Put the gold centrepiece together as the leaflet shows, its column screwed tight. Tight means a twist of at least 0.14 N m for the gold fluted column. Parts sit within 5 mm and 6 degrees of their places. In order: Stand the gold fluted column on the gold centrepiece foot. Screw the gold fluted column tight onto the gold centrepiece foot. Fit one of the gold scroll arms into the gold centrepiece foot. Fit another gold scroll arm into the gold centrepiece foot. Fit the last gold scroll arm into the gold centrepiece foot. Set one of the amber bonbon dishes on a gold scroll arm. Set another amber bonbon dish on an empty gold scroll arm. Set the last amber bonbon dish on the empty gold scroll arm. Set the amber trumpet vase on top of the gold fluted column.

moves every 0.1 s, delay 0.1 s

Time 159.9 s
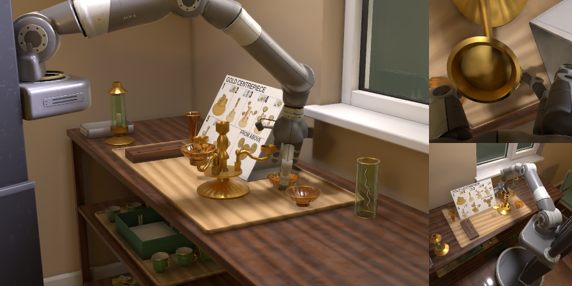C515 R549638672488599502512500599090t500442676i530620661m500555678r470624657e481511649

Rt500496500i500504496r500499501
Rt500498500i500501499m500488499r500493506
Rt500499500i500496503m500488499
Rt500506500i500494505m500489499r500492506
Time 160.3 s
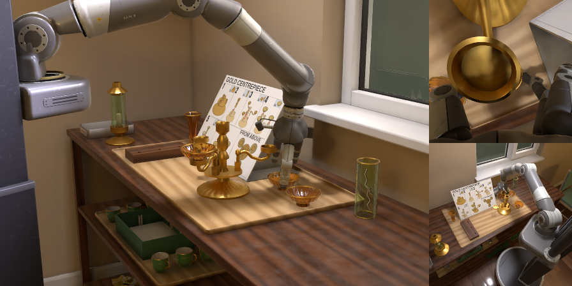C515 R549638672488599502512500599089t500440676i530618663m500552678r470621660e481511649

Rt500509500i500494505m500491500r500492506
Ri500496503r500492506
Ri500497502r500492505
Ri500497502m500490500r500492505
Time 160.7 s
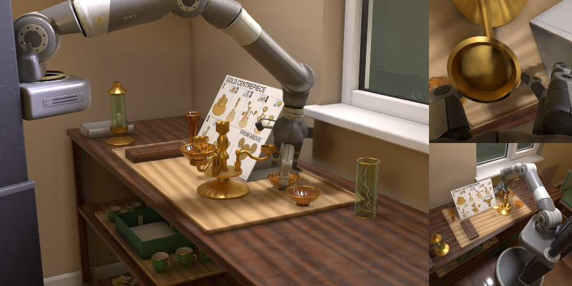C515 R549638672488599502512500599088t500441676i530611668m500551678r470613666e481511649

R501497500r500492505
R502488500r500492505
R507477498500498500500t500507500i500498501r500492505
R517469493501494500500
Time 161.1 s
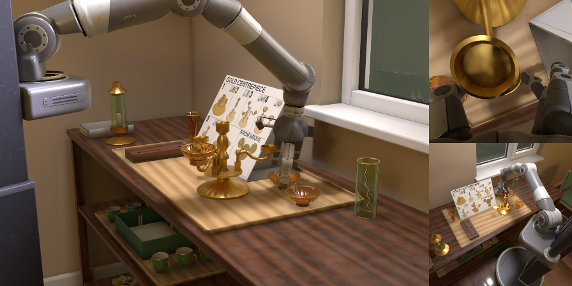C515 R550635672488599502512500599088t500441676i530608670m500552678r470603673e480508649

R523466488501490501500
R521462482501487502500i500497502
R511458481501486502500
R497455484500485502500
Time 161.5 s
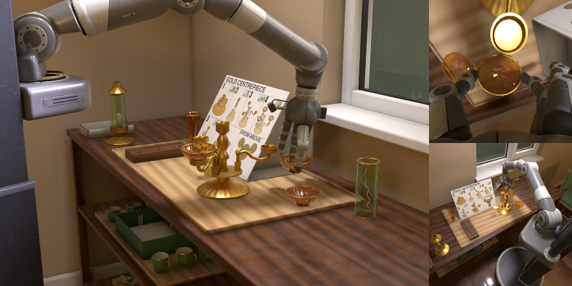C515 R557622667487599501498498600088t500441676i530606671m500552678r470598675e481508646

R483457491500484502500
R470465502500485502500i500501499
R463474511500486502500
R462485518500488502500
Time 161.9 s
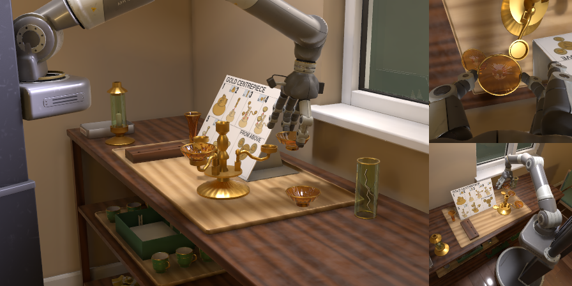C515 R551604663485599499475497597088t500441676i530604673m500552678r470598675e475492643

R467495519500491502500i500498501
R479505513500495501500
R491508506500498501500i500496502
R497505502
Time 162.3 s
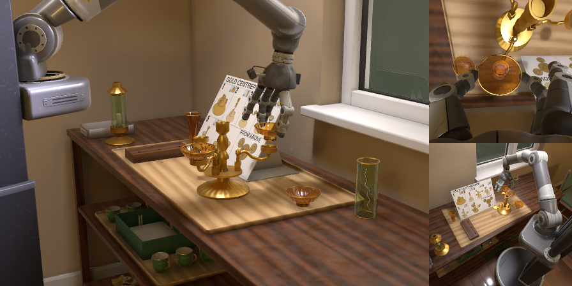C515 R538600670484599497461497592088t500441676i530603673m500552678r470598675e469481644

R499502501
Ri500497501
hold
R500501500i500497501
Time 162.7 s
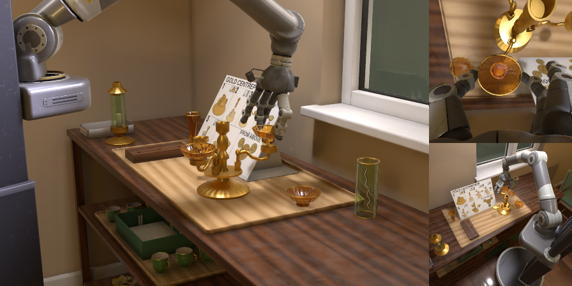C515 R537602670483598497461496592088t500441676i530600674m500552678r470598675e470482645

R501504500499500499500i500496501
R501507500
R500508501499499499500
R500508500
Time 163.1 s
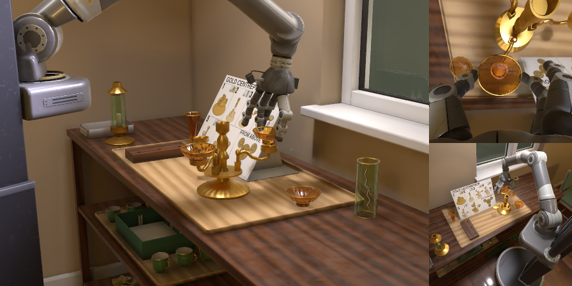C515 R538604670484599496461498592087t500442676i530595676m500552678r470598675e470483646

R499508500
R499507500
R499504500
hold
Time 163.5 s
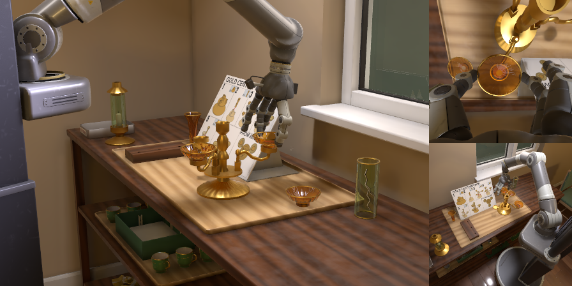C515 R537608670484599495460498592087t500441676i530594676m500552678r470598675e471485646

hold
hold
Rt500505500m500493500
R500500500t500501500m500498500
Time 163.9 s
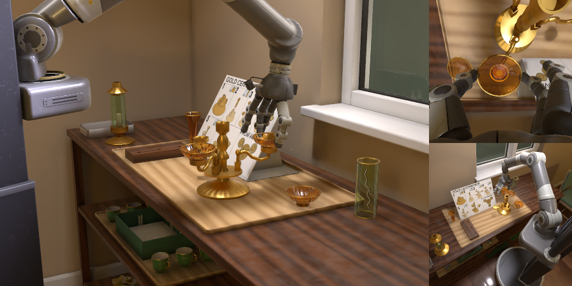C515 R537608670484599495460498592087t500441676i530594676m500552678r470598675e471484646

Rt500499500m500501500
Rt500497500m500502500
Rt500496501m500503500
Rt500493501i500504498m500507500r500503498
R500500500t500487501i500517491m500515500r500514491
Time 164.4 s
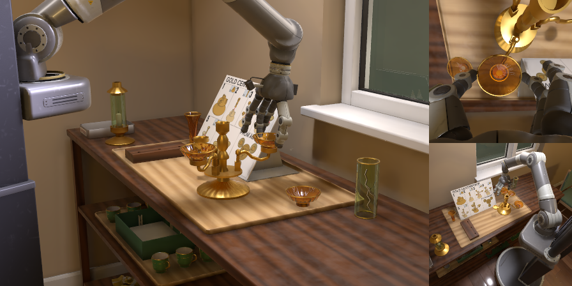C515 R537608670484599495460498592093t500438676i530594676m500554678r470598675e471484646

Ri500520489r500516490
R500499500t500492499i500517490r500516489
R502489501t500498499i500515489r500514490
R505480500t500499499i500512491m500498500r500512491
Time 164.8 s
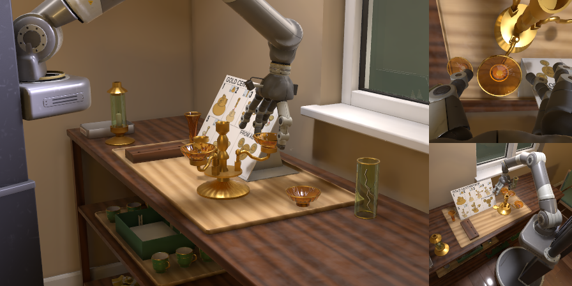C515 R537608670484599495460498592117t500428677i530613666m500568679r470613666e471484646

R513479493500502499500t500504500i500509493m500501500
R522485484500506499500t500499500i500502498m500494500r500502498
R531493475500513498500t500502500i500501499m500498500r500501499
R534503468501519496500m500500499
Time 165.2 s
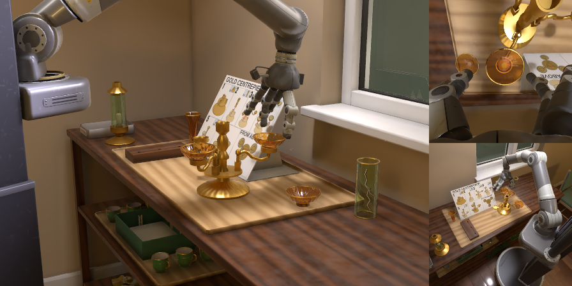C515 R543599667485599496464499593116t500428676i530624658m500567678r470623658e470484644

R530513466501523494500t500506500i500499501m500496500r500501499
R524522465500525494500t500503500i500501500m500500499r500502498
R516531467499525494500i500499500m500496500
R509537470499524493500t500502500i500501499m500501500r500504496
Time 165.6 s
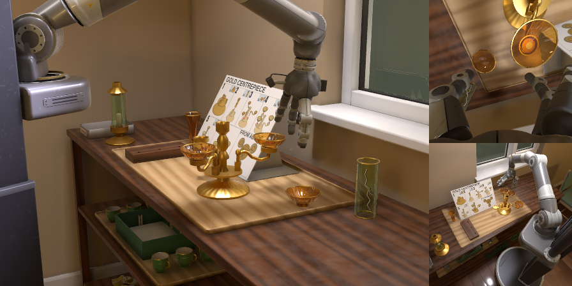C515 R557606651492600500502500600110t500431676i530625657m500564678r470621660e476493637

R503541474499520494500
R499541479499515496500i500504496m500502500
R497536486499508497500r500505496
R498526493r500503497
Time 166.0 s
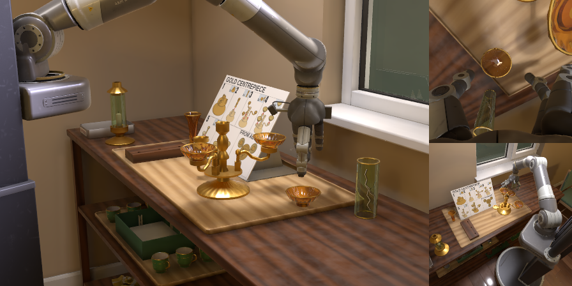C515 R559621641498600500527500596109t500432676i530622660m500564678r470622660e478497635

R499512497500500499500i500503497r500503497
Rr500501499
hold
hold
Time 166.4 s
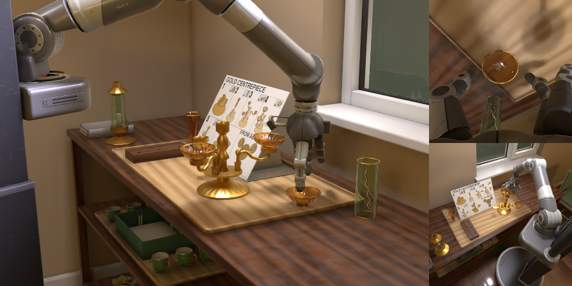C515 R558628639500600500529500596109t500433676i530621660m500565678r470625656e479500634

Ri500503497
R499502500
R499511500
R499521501t500504500i500505496m500497500
R499523501t500503500i500504496m500495501r500498501
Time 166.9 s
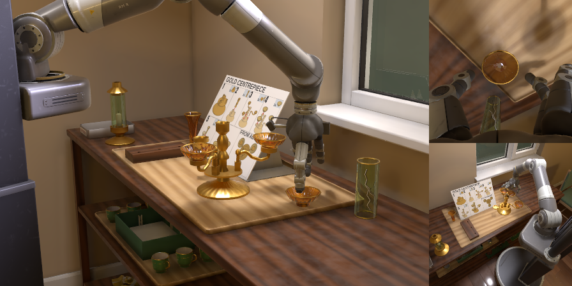C515 R558632639500600500529500596109t500433676i530620661m500565678r470625656e480503634

R500520500i500504496m500497500r500499500
R500511500m500496500r500499501
Rt500505500i500496504m500492500r500497503
R500499500t500500499i500501499m500499500r500501500
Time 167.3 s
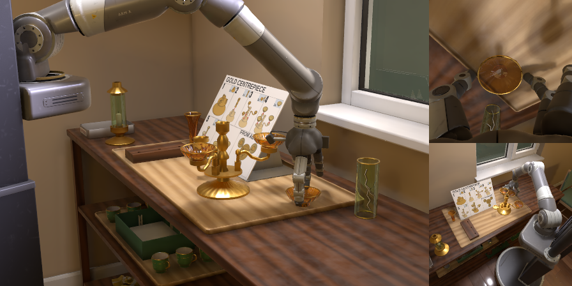C515 R558639639500600500529500596102t500435676i530624657m500560678r470624657e481507634

Rt500504500i500497502m500494500r500497502
Rt500505500i500502498m500495500r500502498
Rt500511500m500495500
Rt500510500m500495500
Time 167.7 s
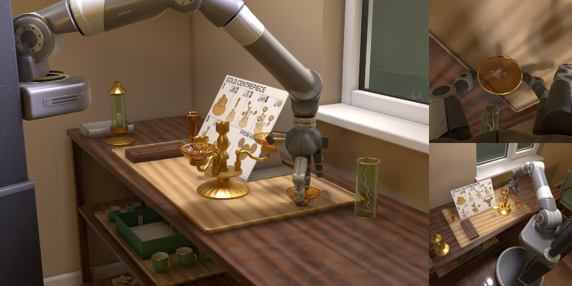C515 R558639639500600500529500596094t500438676i530619662m500555678r470622659e481507634

Rt500501500i500504496r500501500
Rt500501500i500499500m500489499r500494505
Ri500494505m500487499r500493506
Rt500505500i500493506r500493506
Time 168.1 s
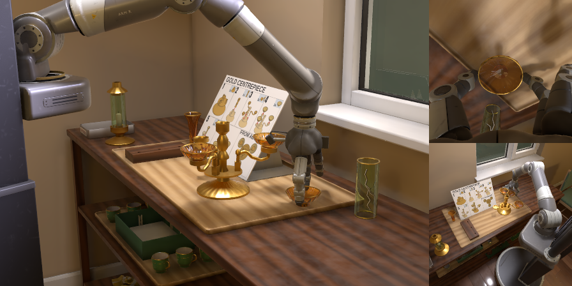C515 R558639639500600500529500596091t500441676i530620661m500554678r470624658e481507634

Rt500508500i500494505r500492506
Ri500495504r500492506
Ri500495503r500492506
R500497500t500507500r500492505
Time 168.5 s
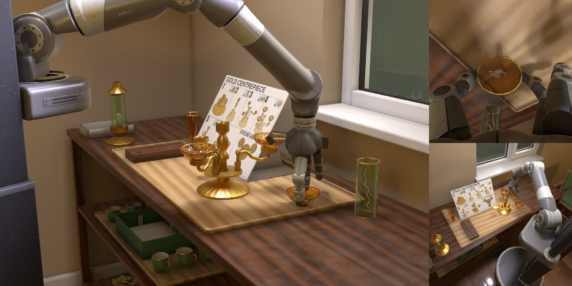C515 R558639639500600500529500596089t500440676i530610669m500552678r470613667e481507634

R500485500501501500500i500498501m500490500r500492505
R499470500500503500500i500495503r500493504
R495457501500507500500i500494504r500493504
R491449504500510500500
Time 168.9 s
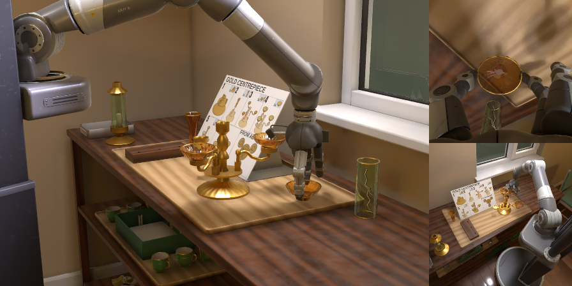C515 R558632639500600500531500595089t500440676i530607670m500552678r470605672e480502634

R487447507499512500500r500495502
R483449512499513500500i500500499r500496502
R478453518499514500500
R475457523499515500500i500501499r500496501
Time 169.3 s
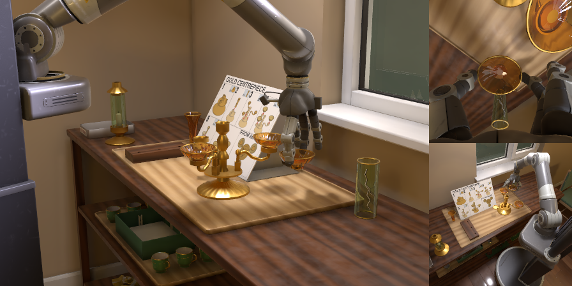C515 R552610642501600499547500588089t500440676i530602674m500552678r470598675e471483638

R472462529499515501500i500496502r500497501
R470468532499515501500i500494503e473471516
R468474536499516501500e473474517
R466479538499516501500e473478520
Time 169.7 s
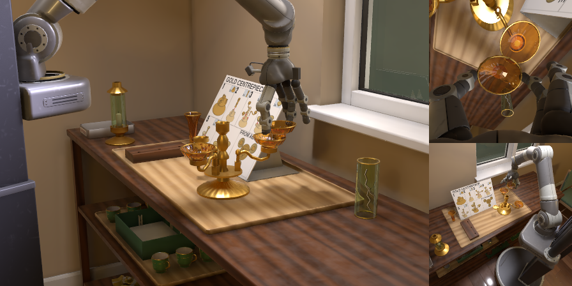C515 R539592656502600498568501573089t500440676i530598675m500552678r470595676e455465647

R464485540499515500500i500497501e474481521
R463490539499514500500e475484521
R462495539500513501500
R461500538500513501500
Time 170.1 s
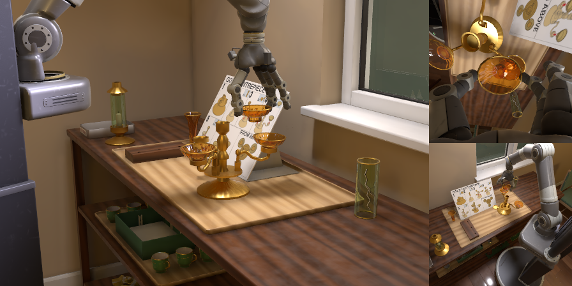C515 R523586673502600496583501556089t500441676i530595676m500552678r470595676e444457656

R460505536499512501500
R459509535499510501500
R458515532500506501500
R459519529500503500500
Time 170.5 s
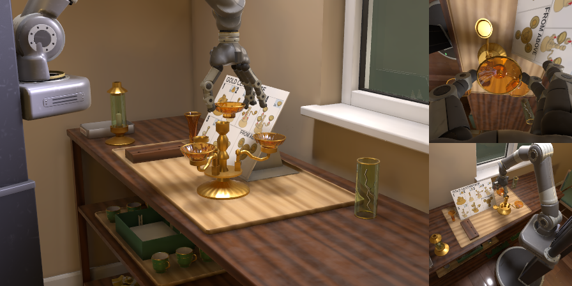C515 R505589689500600495591502541089t500440676i530595676m500552678r470595676e436455664

R462523524
R467525519
R479522511
R491516505
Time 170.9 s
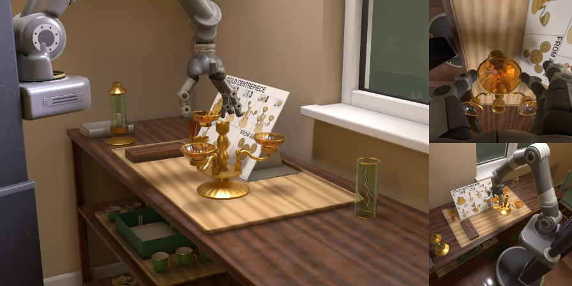C515 R491598698500600495592502539089t500440676i530595676m500552678r470595676e434455669

R498508501
R499503500
hold
hold
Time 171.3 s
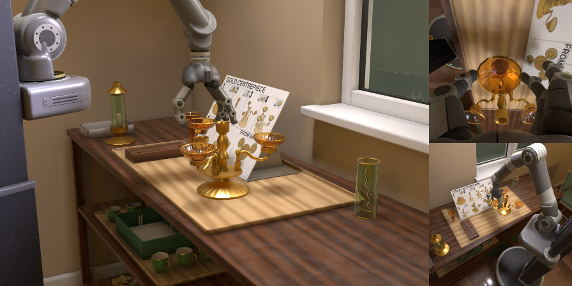C515 R488602700500600495592502539089t500440676i530595676m500552678r470595676e435457671

R501502500500500498500
R500506501500500497500
R499508501500500497500
R500508500
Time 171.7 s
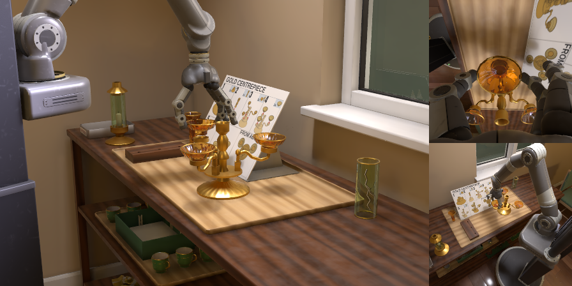C515 R488604700503600495592499539089t500440676i530595676m500552678r470595676e434457673

R500508499500500499500
R501508499
R500505499
hold
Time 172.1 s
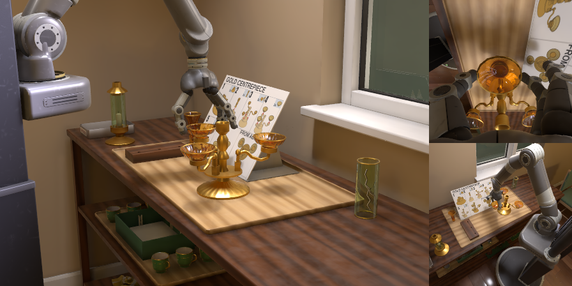C515 R489607700504600495592498539089t500440676i530595676m500552678r470595676e435459674

hold
R500500500m500492500
R500501500t500502500m500497500
Rt500499500m500501500
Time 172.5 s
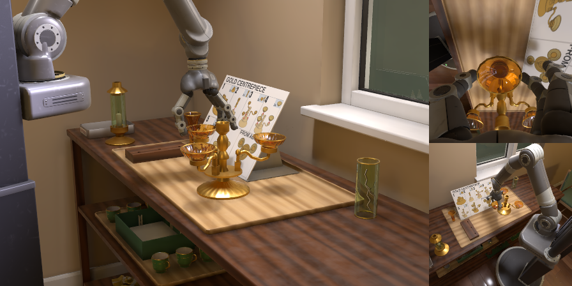C515 R489608700504600495592498539089t500440676i530595676m500552678r470595676e436459674

Rt500498500m500502500
Rt500496501m500503500
Rt500495501m500504500
Rt500488501i500515492m500514500r500514492
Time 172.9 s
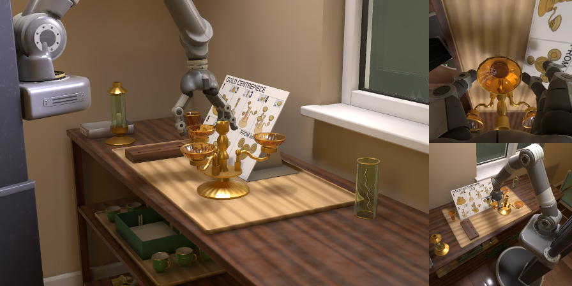C515 R489608700504600495592498539093t500438676i530595676m500554678r470595676e436459674

Rt500489500i500517491r500517491
Ri500517490r500517490
R500497501t500497499i500516489r500515490
R499487502t500501500i500514490m500502500r500513490
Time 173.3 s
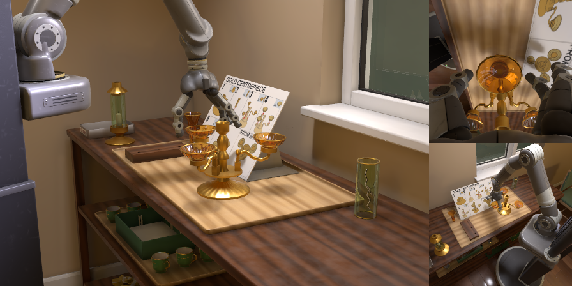C515 R489608700504600495592498539117t500427676i530611667m500567678r470611667e435459674

R498480506500499500500t500501500i500511491m500495500r500512491
R495482519499496500500t500510500m500489500
R492487534499492500500t500512500m500489500
R490490545499489500500t500511500m500489500
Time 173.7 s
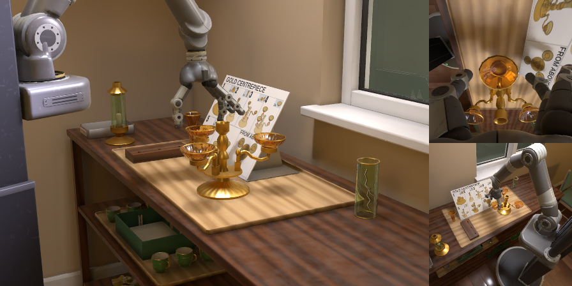C515 R488601703505600495591498542112t500429676i530621660m500564678r470624657e432456673

R489491549499487500500t500508500m500495500
R489493549499485500500t500506500m500495500
R489495550499483500500t500506500m500495500
R489497551499483499500t500508500m500496500
